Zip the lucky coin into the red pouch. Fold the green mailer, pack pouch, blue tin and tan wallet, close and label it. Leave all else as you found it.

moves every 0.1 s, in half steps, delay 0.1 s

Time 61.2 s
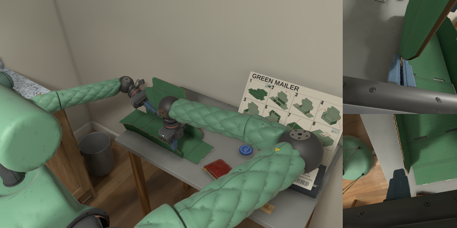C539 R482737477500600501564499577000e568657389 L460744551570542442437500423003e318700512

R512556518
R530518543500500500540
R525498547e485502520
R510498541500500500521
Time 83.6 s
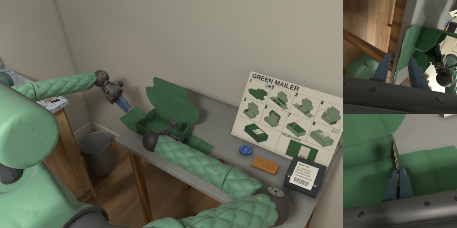C539 R491747506551557564578500437002e556712385 L425748561563558448544418463035e299684507

L522498479
L510498490
hold
hold
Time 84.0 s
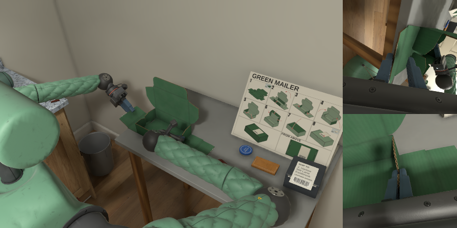C539 R491747506551557564578500437002e556712385 L429748558563557448544418463029e300685507

L500496497500500500472
hold
hold
hold
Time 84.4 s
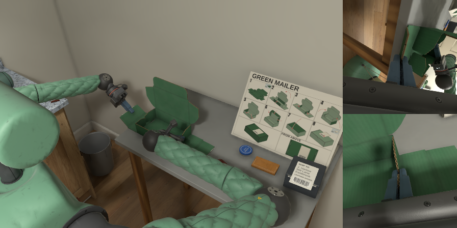C539 R491747506552557564578500437002e555712385 L429748558563557448544418464002e300685508

hold
hold
L506472492515500519500
L514448486530500537500
L528428474542500551500e527438527
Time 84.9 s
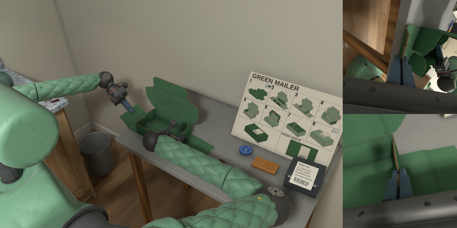C539 R491747506551557564578500437002e556712385 L430744557555570454554428456002e299680508

L540428464547502557500
L554432453548502559500
L564444445548502559500
L564460445548500559500
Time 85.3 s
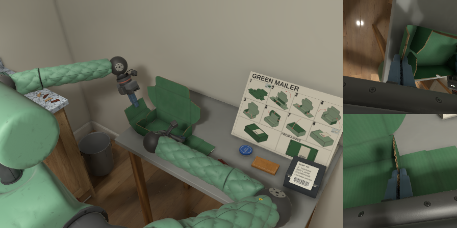C539 R491747505551556565578500438003e556712385 L439731550518597485575477438002e311669515

L565474447544500554540e633472546
L543490464528502531540
L517498483509502511540
L499500496500500500535
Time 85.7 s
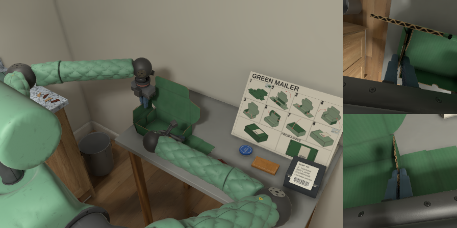C539 R491747506551557564578500438002e556712385 L448728543491599507577511437021e327664521

R497500500
hold
L500496497499500496500
L477492513488498479500
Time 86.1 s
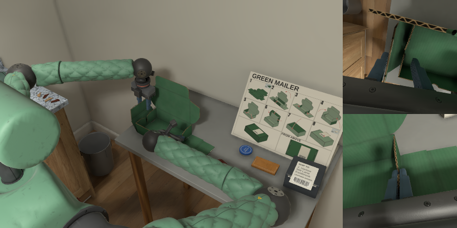C539 R491747506552557564578500437002e555712385 L448728543492599507577510437045e327664521

L450488533477498459500
L431486549471496449500
L433490550470496447500
L439498555468496446500
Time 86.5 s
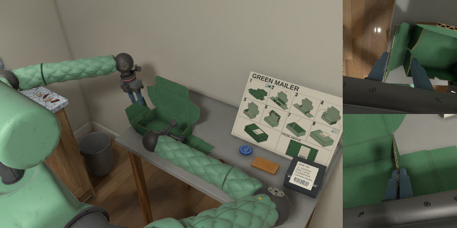C539 R491747506552557564578500437002e555712385 L436726552524596488575473440045e304667513

L445508556468496446500
L454526551470494447500e453528471
L465546542471494449500e472536479
L482570528476496455500e497548490
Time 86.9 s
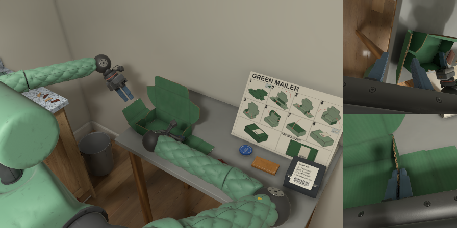C539 R491747506552557564578500437002e556712385 L426732563558575469559435453045e292672506

L500578513482496466500
L530550483489498480500
L556510454
L568484441
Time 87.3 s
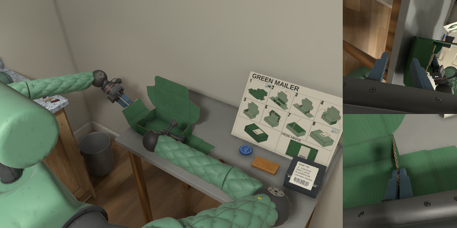C539 R491747506551557564578500437002e556712385 L431743561570562464548422460045e294679506

L567482440500500500500
L561478448e531506516
L551474455500498500503
L545472460505498503503
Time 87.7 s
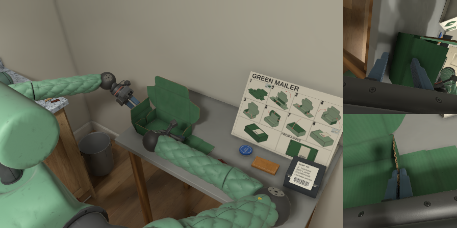C539 R491747506551557564578500437002e556712385 L442739551570561464548422460045e296680507

L540478464511496507507
L537490467517494512500
L531502472523492515500
L525508477531488516497
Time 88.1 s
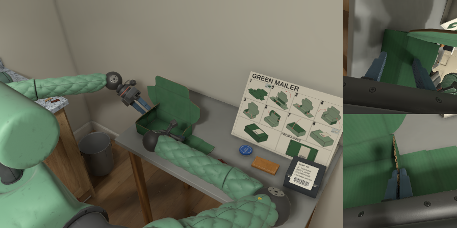C539 R491747506551557564578500437002e556712385 L451737545567569473554429455051e299678509

L519514479538486518495
L513520484545486520500e521482513
L506522492549486519495e525478515
L502524496552486519500e527490514
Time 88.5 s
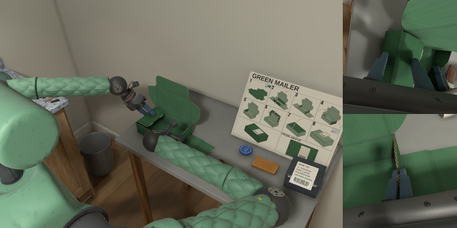C539 R491747506552557564578500437002e556712385 L454740541559581501567451444043e301673511

L499526496551490521495e529508513
L497526500552492519500e533520512
L496526501550494516476e532524510
L494520505536496512500
